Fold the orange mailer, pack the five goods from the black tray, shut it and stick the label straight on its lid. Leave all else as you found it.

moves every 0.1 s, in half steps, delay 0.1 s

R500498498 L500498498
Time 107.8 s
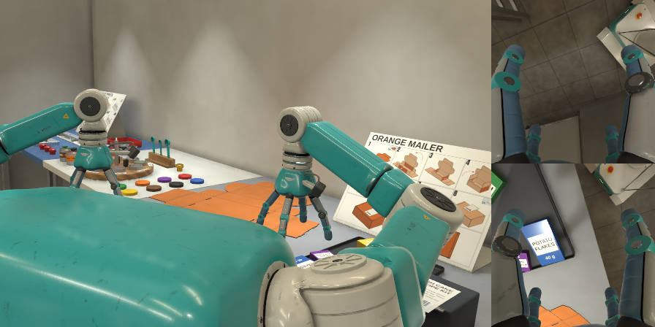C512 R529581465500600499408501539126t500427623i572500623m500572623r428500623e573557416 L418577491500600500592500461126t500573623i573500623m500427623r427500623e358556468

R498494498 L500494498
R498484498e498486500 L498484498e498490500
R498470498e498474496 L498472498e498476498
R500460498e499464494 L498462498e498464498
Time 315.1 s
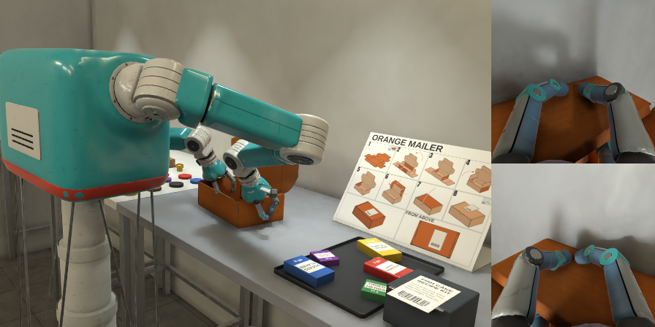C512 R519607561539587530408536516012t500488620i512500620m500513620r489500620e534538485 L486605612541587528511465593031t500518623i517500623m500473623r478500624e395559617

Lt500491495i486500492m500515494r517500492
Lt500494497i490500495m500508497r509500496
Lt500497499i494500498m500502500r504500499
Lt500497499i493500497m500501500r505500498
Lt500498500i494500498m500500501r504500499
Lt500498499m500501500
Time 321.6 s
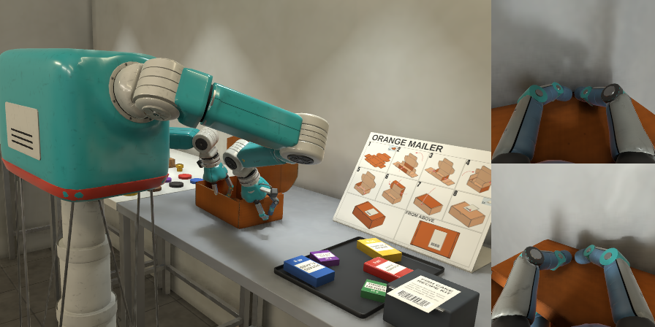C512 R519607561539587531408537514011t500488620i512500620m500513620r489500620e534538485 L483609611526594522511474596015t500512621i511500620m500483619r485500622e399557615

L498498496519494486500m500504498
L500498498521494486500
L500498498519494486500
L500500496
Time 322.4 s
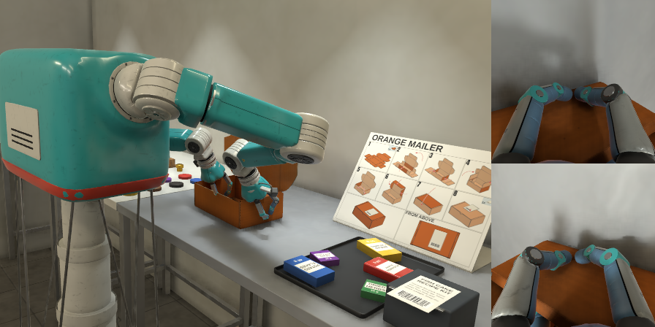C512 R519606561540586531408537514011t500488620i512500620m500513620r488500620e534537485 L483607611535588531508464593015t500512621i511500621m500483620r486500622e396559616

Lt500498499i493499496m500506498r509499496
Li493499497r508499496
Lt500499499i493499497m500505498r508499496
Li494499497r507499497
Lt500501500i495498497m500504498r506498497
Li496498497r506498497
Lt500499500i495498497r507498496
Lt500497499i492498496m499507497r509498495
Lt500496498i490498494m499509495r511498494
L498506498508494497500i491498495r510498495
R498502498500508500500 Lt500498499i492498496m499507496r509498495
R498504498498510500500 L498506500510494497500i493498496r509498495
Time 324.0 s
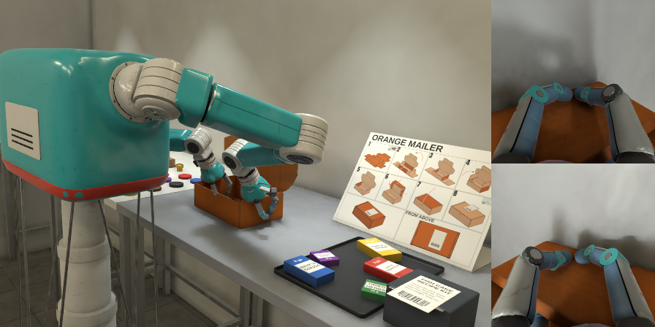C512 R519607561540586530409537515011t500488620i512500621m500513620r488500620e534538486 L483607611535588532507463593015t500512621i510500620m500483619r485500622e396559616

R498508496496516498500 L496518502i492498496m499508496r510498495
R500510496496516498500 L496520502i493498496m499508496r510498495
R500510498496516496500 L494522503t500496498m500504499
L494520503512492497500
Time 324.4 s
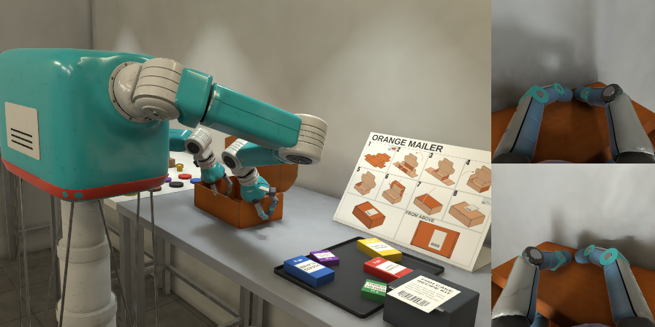C512 R519607560540587528409537517011t500488620i512500621m500512620r488500620e534538487 L483607611535588531508464593015t500512621i510500620m500483619r485500622e396559616

hold
Lt500497498
Lt500498499i495500498m500503499r507500497
L494520503t500499500i498500499m500501500r503500499
Lt500501500i501500500m500499500r499500500
L494522503t500502500i502500500m500498500r498500500
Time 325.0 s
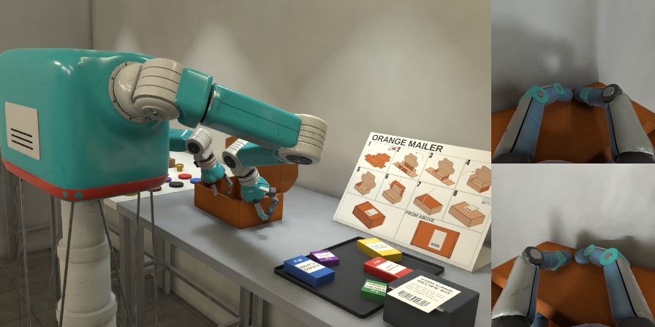C512 R519607560540587527408537517011t500488620i512500621m500512620r488500620e534538487 L483607611535589531508464593015t500511621i510500621m500482620r484500622e396559616

L494524501t500504500i504500500m500497500r497500500
L494526501t500505500i505500500m500496500r497500499
R502506500 Lt500508502i509500502m500493502r496500500
Lt500507502i509500502m500491502r495500500
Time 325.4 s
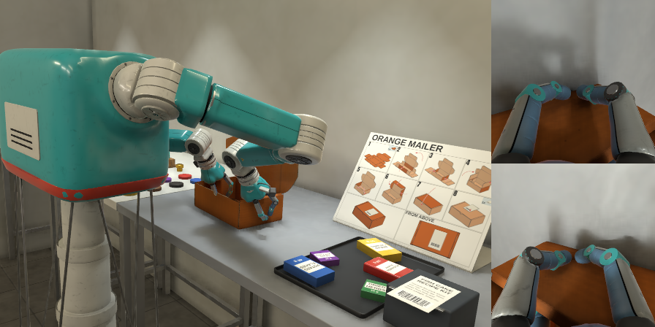C512 R519607560540588527408536517011t500488620i512500621m500512620r488500620e534538487 L483607611534588532507464593024t500516621i514500620m500478620r480500622e396559616

Lt500506502i508500502m500491503r496500501
Lm500491503r497500501
Li503500501m500490503
Lt500501500m500489503
L498518498513496493500t500501500m500488503r501500500
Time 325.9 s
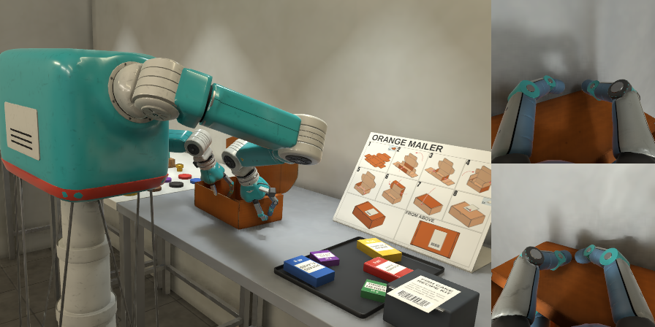C512 R519607560540588527408536517011t500488620i512500621m500512620r488500620e534538487 L483607612535588533507463593034t500523623i523500623m500475621r475500623e396559616

L500510500515496487500m500487504
L502504500515496485500m500487504
L502500500515496485500
L502496502515496485500r502500499
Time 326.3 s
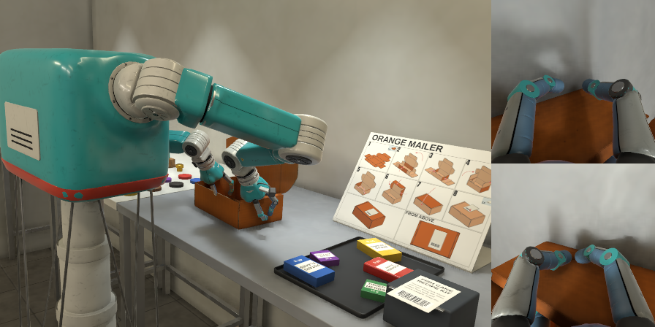C512 R519607560540588527408536517011t500488620i512500621m500512620r488500620e534538487 L483606612539584537504458591040t500523623i523500623m500470623r474500624e395559616

L504494502515496485500r503500499
L504490502515496485500m500495501
L504490504513496485500m500498500
L502492502m500507499r504500499
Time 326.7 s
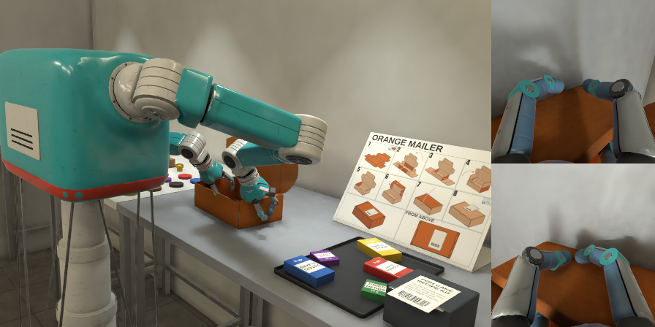C512 R519607560540588527408536517011t500488620i512500621m500512620r488500620e534538487 L484604613546578543500452587048t500523623i523500623m500462625r474500624e393560616

Lm500511498
Lm500513498
Lr505500498
Lr506500498
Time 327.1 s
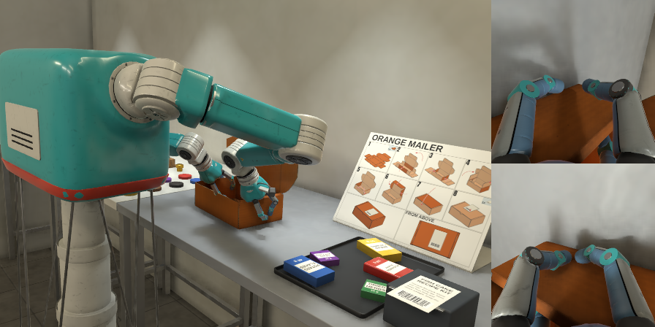C512 R519607560540588527409537518011t500488620i512500621m500512620r488500620e534538487 L485603614548575545498449586039t500523623i523500623m500471624r474500624e392561617

L500504500504496498500m500505499
L500508500m500506499
L498512500r506500498
L498516500m500506499
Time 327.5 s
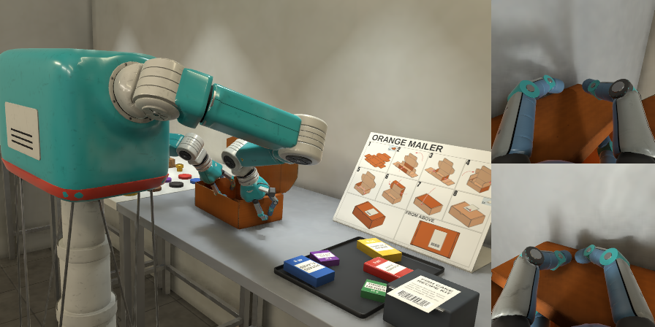C512 R519607560540588527409537518011t500488620i512500621m500512620r488500620e534538487 L485603614549575545498449586037t500523623i523500623m500473624r475500623e392561617

L498520500m500507498r506500498
L498522500r507500498
L498526500m500507498
L498528500
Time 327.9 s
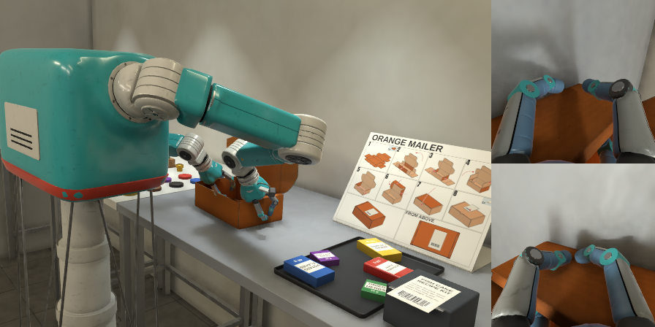C512 R519607560540588527409536518011t500488620i512500621m500512620r488500620e534538487 L485604614549575544499450587035t500523623i523500623m500475623r475500623e392561617

hold
hold
L498526502
Lm500506499
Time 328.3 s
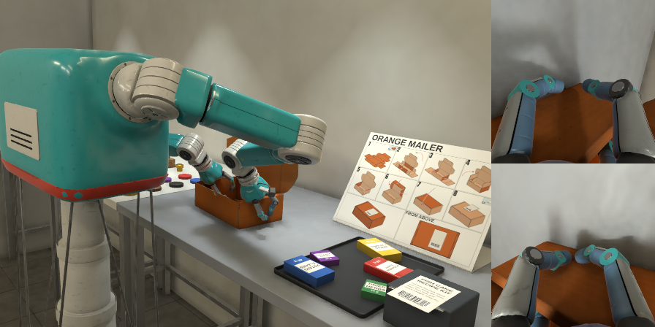C512 R519607560540588527409536518011t500488620i512500621m500512620r488500620e534538487 L485604614549576542500451587034t500523623i523500623m500476623r476500623e392561617

Re489522509
R502512502e475576486 L498532502
R502518500e454626470 L498540502e503530484
R502524500e442634471 L498542502e503530486
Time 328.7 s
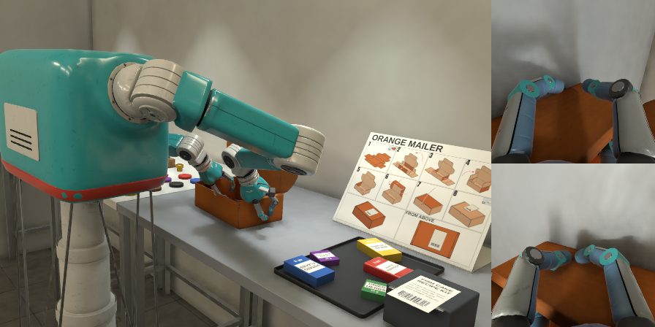C512 R519607560540588527409536518011t500488620i512500621m500512620r488500620e532544484 L485604614549576542500452587033t500523623i523500623m500477623r476500623e392561617

R504524500e443604483 L498542502
Re462558497
Lm500504499r504500499
hold
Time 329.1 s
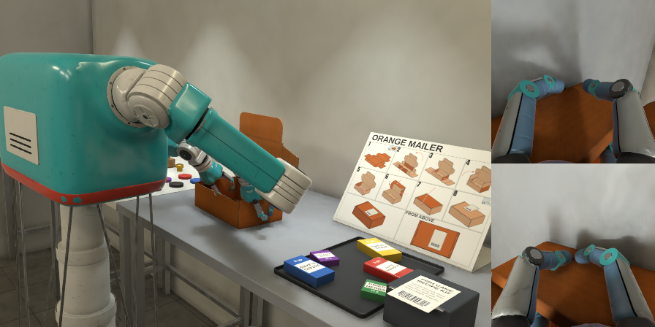C512 R519607560540588527408536518011t500488620i512500621m500512620r488500620e525562479 L485605613549577541501453588032t500523623i523500623m500478623r477500623e392562617

Lm500503499r503500499
R504522500
L498546504
Re491524509 L498552504m500502499e502534482
R504524500 L498556504r502500499e502538482
R506502505498500500500e500500500 L506502505500500500500e500500500
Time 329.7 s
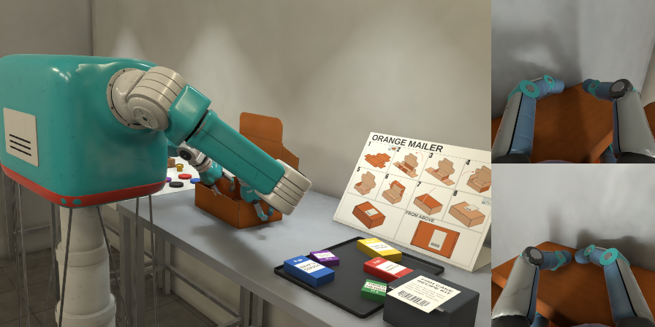C512 R519607560540588527408536518011t500488620i512500621m500512620r488500620e525563479 L485605613549577540501453588032t500523623i523500623m500478623r477500623e393562618

Le498496498
L507500509511494493500m500501500r500500501
Lr499500501
L496502498m500501500r499500501
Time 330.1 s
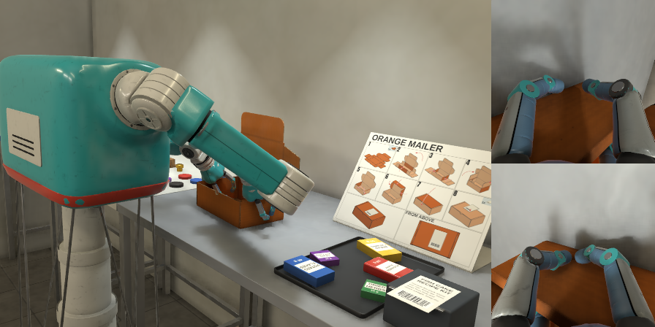C512 R519607561539588527408535516011t500488620i512500621m500513620r489500620e525563479 L486605614548579538503456590033t500523623i523500623m500477623r478500623e393562618

Lt500503500i504500500m500498500r496500500
Lt500506500i507500500m500494500r492500500
Li506500500m500493500r491500500
Lm500493500r495500500
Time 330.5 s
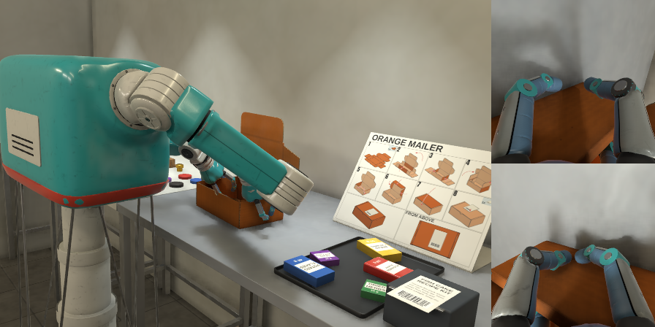C512 R519607561539588527408536516011t500488620i512500621m500513620r488500620e525563479 L486605614549578539502454589040t500527623i527500623m500474623r473500623e393562618

Lr499500500
hold
hold
hold
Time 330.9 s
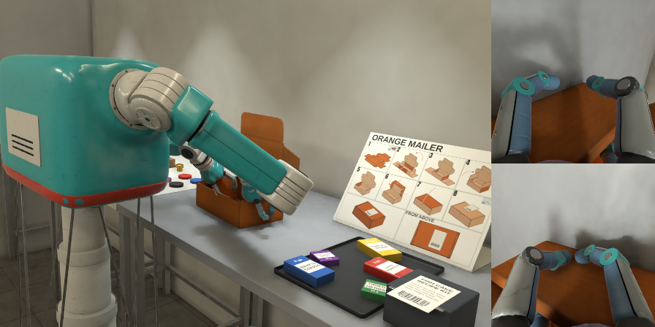C512 R519607561539588527408536516011t500488620i512500621m500513620r488500620e525563479 L486605614549578539502454589048t500529623i530500623m500468623r470500623e393562618

L498508498504498498500m500501500
L498510498506498499500
L496512498508498497500m500502500
L498516498508498497500
Lm500503499
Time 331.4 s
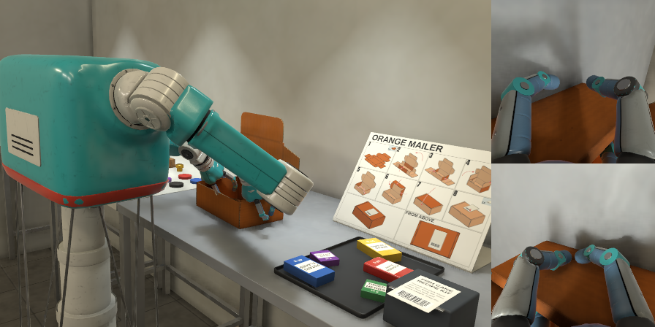C512 R519607561539588527408536516011t500488620i512500621m500513620r488500620e525563479 L486605614549577540502453588048t500529623i530500623m500468623r470500623e393562618

L496516498506498499500
hold
Lm500502500
Lt500496500i496500500m500499500r505500500
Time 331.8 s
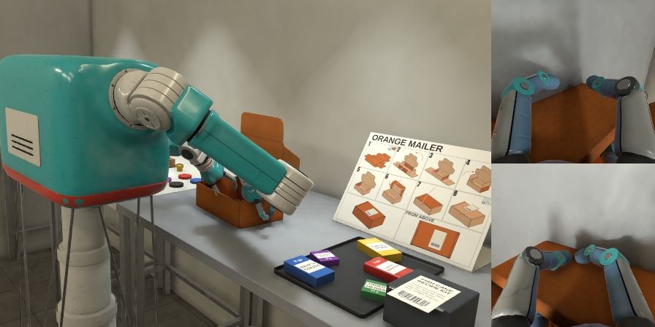C512 R519607561539588527408536516011t500488620i512500621m500513620r488500620e525563479 L486605614548578540503453588046t500529623i530500623m500469623r470500623e393562618

Lt500495500i495500500
Li495500500m500499500r505500500
Lt500497499i495500498m500506499r506500498
Lt500488494i481500491m500522492r521500490
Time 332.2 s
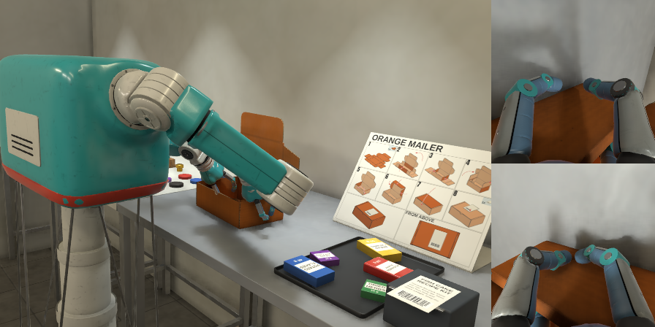C512 R519607561539588527408536516011t500488620i512500621m500513620r488500620e525563479 L486605614548578540503453588043t500525623i525500623m500469623r473500624e393562618

Lt500478488i469500481m500535482r534500480
Lt500478487i469500479m500534479r534500477
Lt500490494i485500491m500526485r527500483
R498502498 Lt500517509i520500510m500495504r493500503
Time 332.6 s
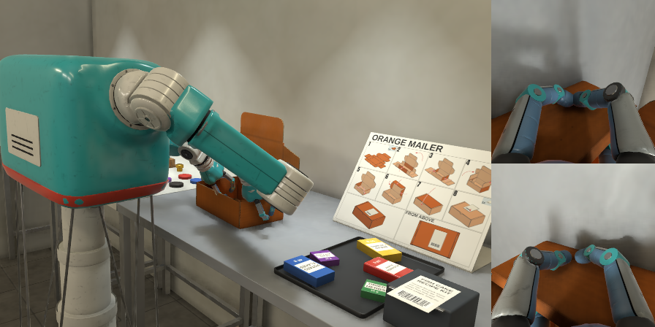C512 R519607561539588527408536516011t500488620i512500621m500513620r488500620e525563479 L486605614550578539504453588014t500507614i507500614m500480620r482500620e393562618

Lt500521510i524500511r492500503
Lt500520509i527500511m500494504r491500504
Lt500506502i509500503m500496503r494500503
Lt500498499i498500499r499500500
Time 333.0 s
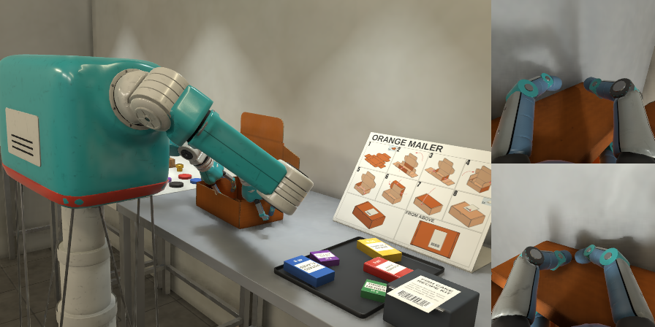C512 R519607561539588527408536516011t500488620i512500621m500513620r488500620e525563479 L486605614549578540503453588039t500527624i529500625m500475624r475500624e393562618

Lt500496499i494500498r502500499
Lm500501500r503500499
Lm500502499
L498518500m500502498
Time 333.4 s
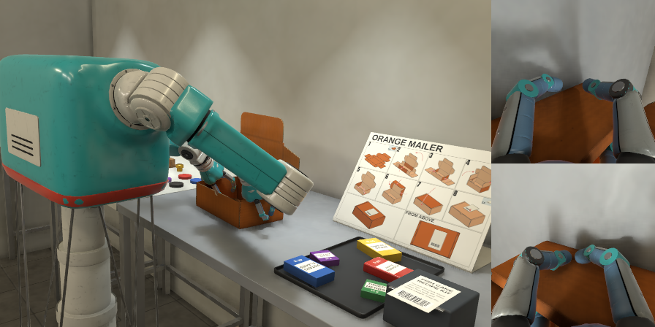C512 R519607561539588527408536516011t500488620i512500621m500513620r488500620e525563479 L486605614548578540503452588037t500524623i525500623m500473625r475500624e393562618

L498520500508498495500i499500500m500503498
L498522500
L496526500
L496530500508496497500m500503499
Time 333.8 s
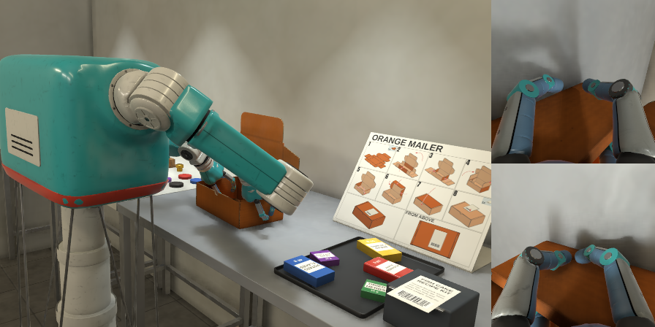C512 R519607561539588527408536516011t500488620i512500621m500513620r488500620e525563479 L486605614549577541503452588036t500524623i524500623m500475624r476500624e393562618

L496532502
L496534502510496495500
L496536502m500503499
hold
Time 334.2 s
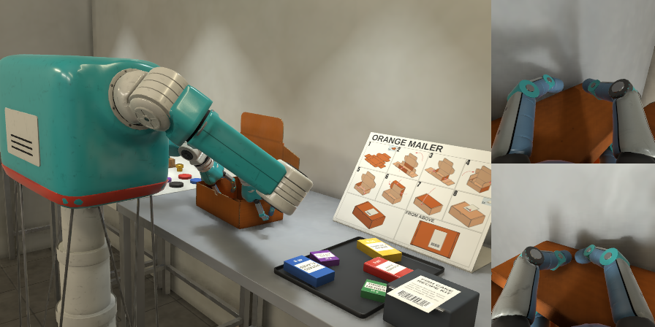C512 R519607561539588527408536516011t500488620i512500621m500513620r488500620e525563479 L486605614549577540503452588035t500524623i524500623m500475624r476500623e393562618

Lm500503498
Lm500503498
hold
L496534502m500503499
L496526502511494493500
L496516502506494495500
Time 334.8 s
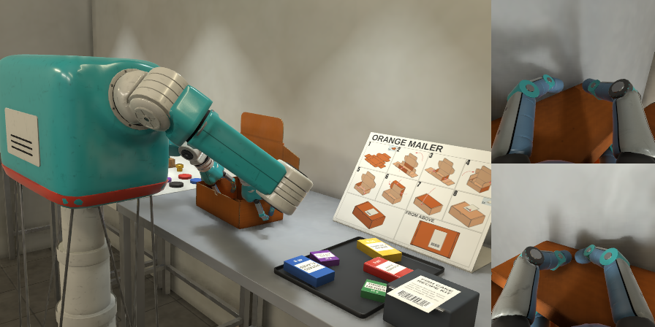C512 R519607561539588527408536517011t500488620i512500621m500513620r488500620e525563479 L486605614548578540504453588034t500524623i524500623m500476623r476500623e393562618

L496506502505496494500
L498498502505496492500
L498492502501496490500m500503500
L496488504495496488500
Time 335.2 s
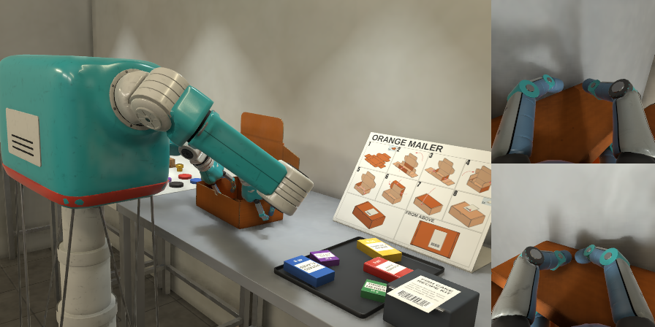C512 R519607561539588527408535516011t500488620i512500621m500513620r488500620e525563479 L486605614549578539502455589034t500524623i524500623m500476623r476500623e393562618

L496486504493498487500m500504500
L498490502493498489500m500503499
L498498502
L498506502498500496500r502500499
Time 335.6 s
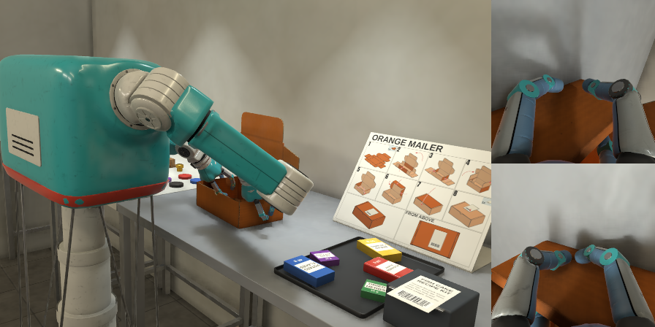C512 R519607561539588527408535517011t500488620i512500621m500513620r489500620e525563479 L486603614554577535498460592033t500524623i524500623m500478623r475500624e389563619

L498510502
L496514504
L496518504502500498500m500501500r502500499
L495522506m500499500
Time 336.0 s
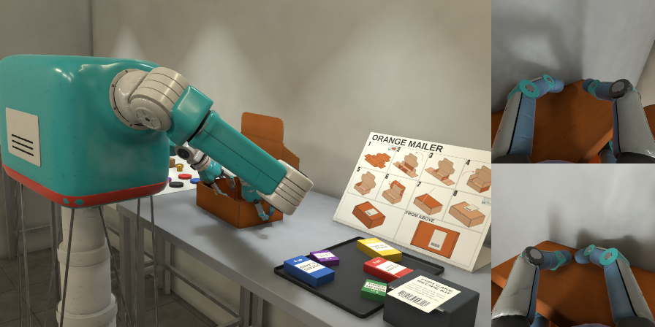C512 R519607561539588527408535517011t500488620i512500621m500513620r489500620e525563479 L486604614555576534498460592032t500524623i524500623m500478622r476500623e389563619

L495522506
hold
Lm500498501
hold
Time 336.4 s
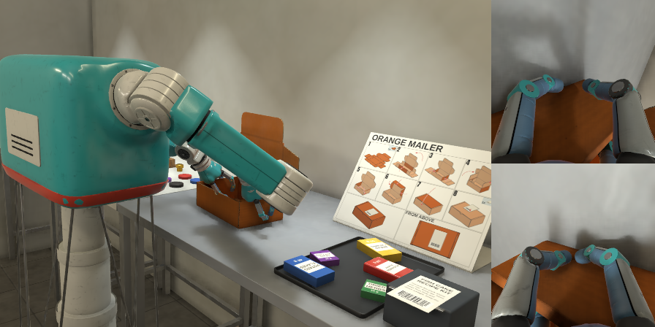C512 R519607561539588527408535517011t500488620i512500621m500513620r489500620e525563479 L486605614555577534498461592033t500524623i524500623m500478623r476500623e389564619

hold
L495522506
L495526506
L495528508r502500500
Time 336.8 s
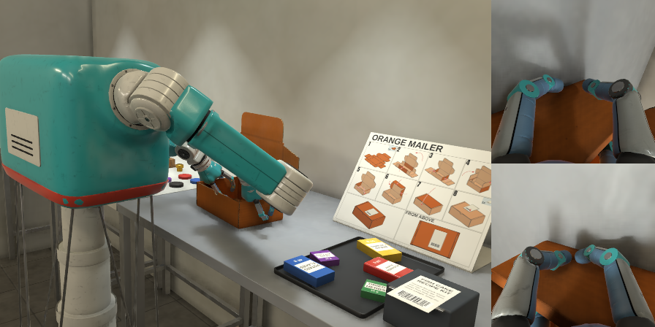C512 R519607561539588527408535517011t500488620i512500621m500513620r489500620e525563479 L486605614555577534498461592034t500524623i524500623m500476623r476500623e389564619

L495530508
L495530508
hold
hold
L495522506508498499500t500508500i508500500m500492500r492500500
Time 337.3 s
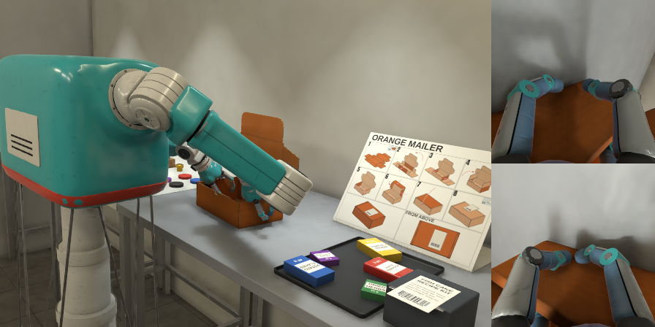C512 R519607561539588527408536517011t500488620i512500621m500513620r489500620e525563479 L486605614554578533499462592034t500524623i524500623m500476623r477500623e389563619

L497516506510498501500r490500500
L500510504510500501500r490500500
L500502502510500501500r495500500
L502496500508500501500r499500500
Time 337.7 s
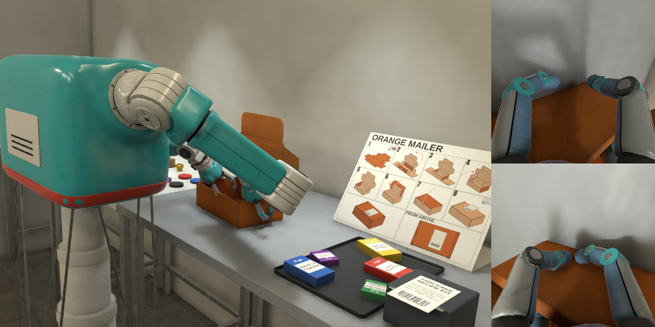C512 R519607561539588527408536517011t500488620i512500621m500513620r489500620e525563479 L485605614551579535499460592048t500531623i531500623m500470623r469500623e390563619

L504492496506500501500
L504492496506500501500r501500500
hold
hold
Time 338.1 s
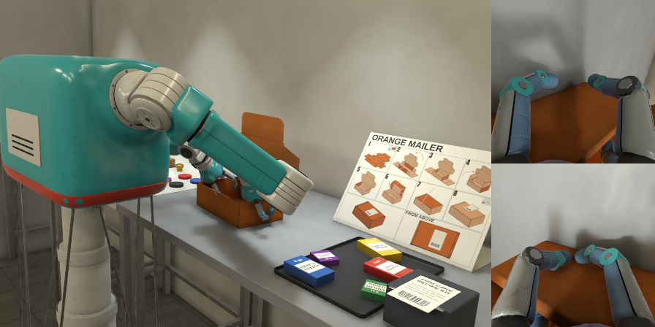C512 R519607561539588527408536517011t500488620i512500621m500513620r489500620e525563479 L486605614550578538500457590050t500532623i532500623m500468623r468500623e392562619

hold
L500498496500502500500t500495500i495500500m500505500r504500500
L500500496t500488500i487500500m500513500r512500500
L500500496500502500500t500488500r512500500
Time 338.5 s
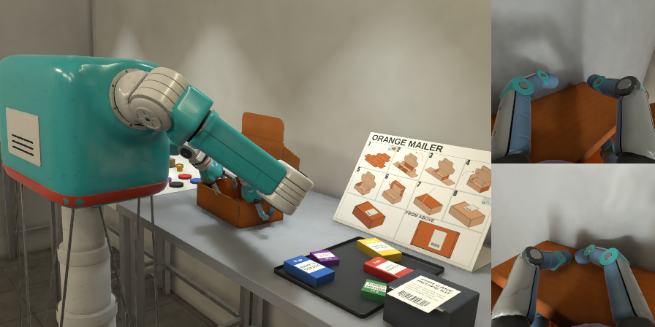C512 R519607561539588527408536517011t500488620i512500621m500513620r489500620e525563479 L486604614551578537501456590045t500529623i530500623m500470624r470500623e392562619

L500502496500502498500m500508500r512500500
L500502496t500495496i490500494m500511494r510500495
L500504498t500486490i477500485m500525484r524500485
L500504498502502500500t500477483i467500473m500536471r535500472
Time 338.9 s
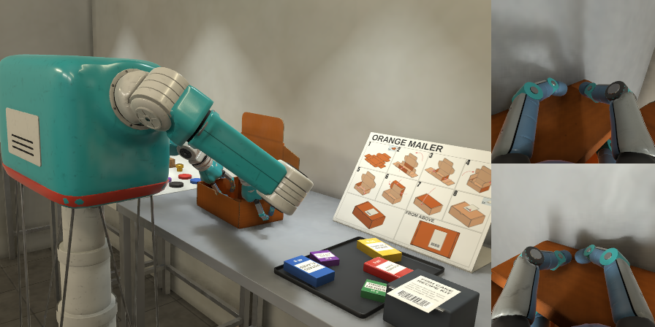C512 R519607561539588527408536517011t500488620i512500621m500513620r489500620e525563479 L486605613552578536502457590023t500517621i516500621m500481622r480500623e391562619

L500504500502502498500t500479485i472500476m500535470r534500471
L500504500t500487491i474500478m500535470r533500472
hold
Lt500487490m500534470
hold
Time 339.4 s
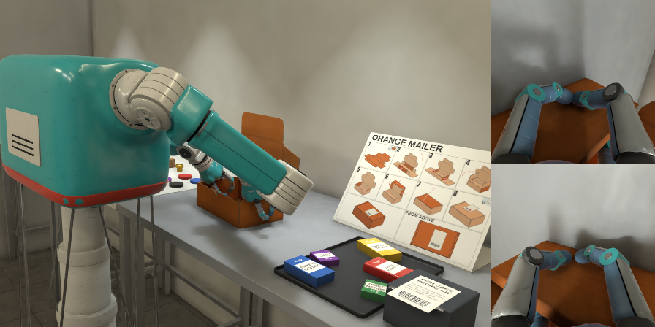C512 R519607561539588527408536517011t500488620i512500621m500513620r489500620e525563479 L486605613553578534504457590011t500508615i510500616m500484620r484500620e391562619

hold
R500502498502502498500t500521483i468500471m500470474r531500473
R502502496502504498500t500510493i482500487m500484489r517500488
R502500496502504498500t500494502i503500500m500503501r496500501
R505500494502506498500t500489503i511500502m500511503r488500503
R505500494502506498500t500487504i513500503m500513504r486500504
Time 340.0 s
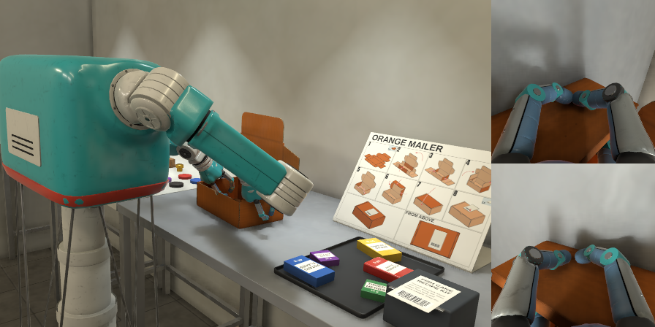C512 R519607561539588528408535518013t500487620i513500620m500513620r488500620e525563478 L486605613553578534504457590011t500508615i510500616m500484620r484500620e391562619

R505500494502504496500i512500503m500512503r487500503
R505498494504504496500t500497501i505500501m500509502r491500502
Ri501500500r498500500
R500498496502502500500i499500500m500502501r502500500
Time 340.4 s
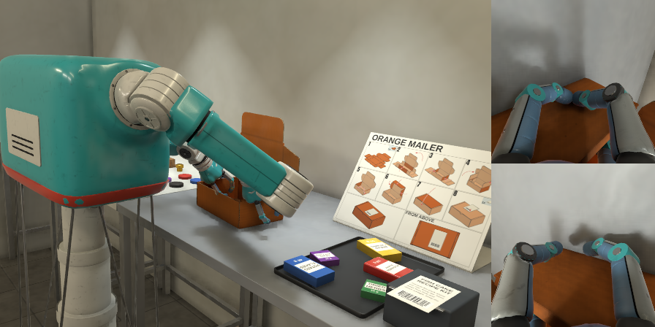C512 R520607560541587528409536522038t500475624i525500623m500527623r474500623e525564477 L486605613553578534504457590011t500508615i510500616m500484620r484500620e391562619

R500498498t500501499r504500499
Rm500498500r505500499
Rt500501500m500496500
Rm500495499r505500499
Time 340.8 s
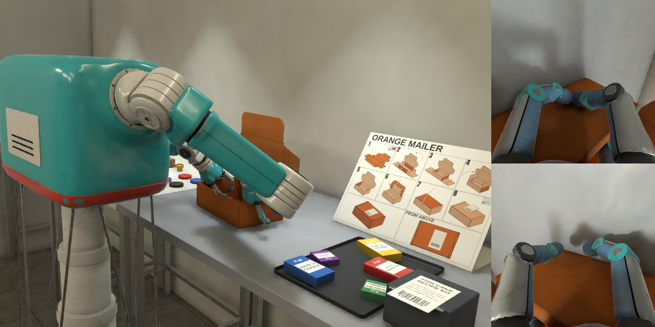C512 R520607560541586529409536523039t500476623i524500623m500529624r473500624e525564476 L486605613553578534504457590011t500508615i510500616m500484620r484500620e391562619

R502492500504500496500r505500499
R506488501508498495500m500496499r505500499
R508486501509498493500m500497499r505500499
R508484501509498493500m500497499
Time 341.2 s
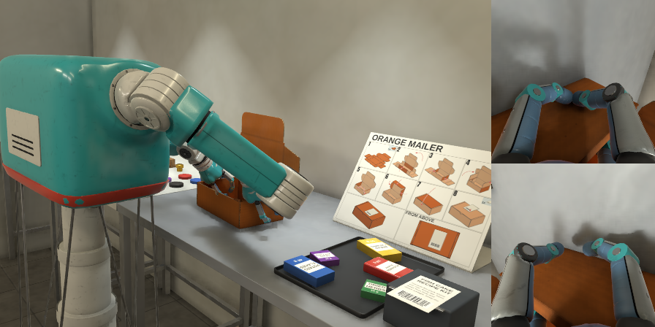C512 R521606560543585532410537523035t500477623i524500623m500525624r476500623e525564475 L486605613553578534504457590011t500508615i510500616m500484620r484500620e391562619

R506486501511496493500
R506488501510496495500
R506490501510496495500m500498499
R506492501510498495500
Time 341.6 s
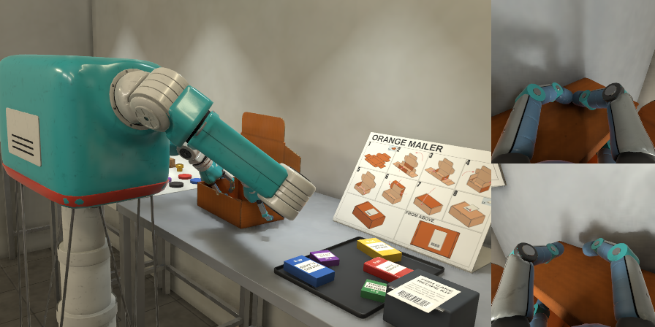C512 R522604560545580538411539524034t500477623i524500623m500524623r477500624e525564473 L487605613553578534504457590011t500508615i510500616m500484620r484500620e391562619

R504502498506498497500e507490493
R504508498e512482499
R504512498r502500498e514478503
R502516498e514480505
